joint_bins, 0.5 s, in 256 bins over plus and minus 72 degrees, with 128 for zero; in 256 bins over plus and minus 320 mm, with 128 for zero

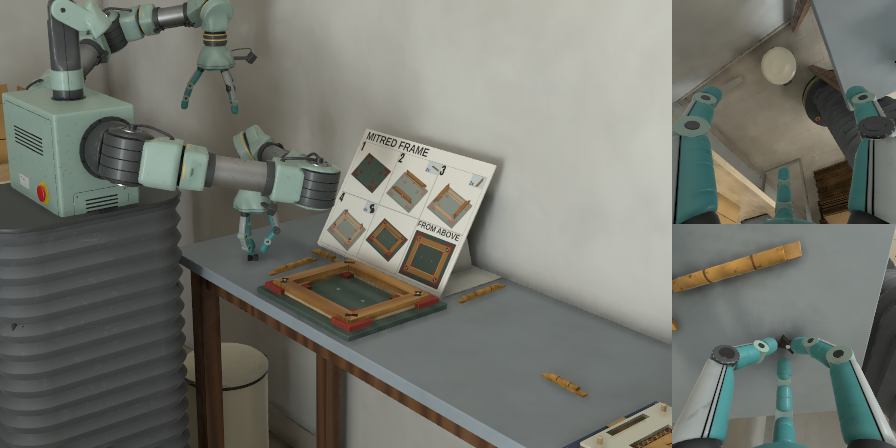R joints 77 32 -85 122 -139 116 87, 399 -107 33, 0 0 -100, -80 61 0, 20, tips 0 -18 146, 15 9 146, -15 9 147. L joints 119 38 -100 85 -112 125 -87, 521 243 291, 0 0 -100, 0 -100 0, 142, tips 0 82 147, 71 -41 147, -71 -41 147. Torso joints 321. Base. Camera -767 -1906 816, 58 75 -32, 79 -61 1

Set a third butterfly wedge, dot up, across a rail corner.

128 128 128 128 128 127 128 35 128 128 128 128 128 128 128 128 128 128 128 128 128 128 128 128 255 128 128 128 128 128 128 128 128 128 128 128 128 128
